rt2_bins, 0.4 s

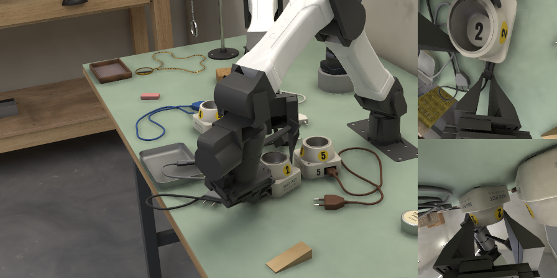R 342 367 851, 29 86 -41, -94 35 7, 62. L 406 417 818, 6 -34 -94, -30 89 -34, 17. Camera 801 1421 1470, -27 -85 -44, -94 34 -7

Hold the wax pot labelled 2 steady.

0 128 128 128 128 128 128 79 120 127 130 129 126 131 232
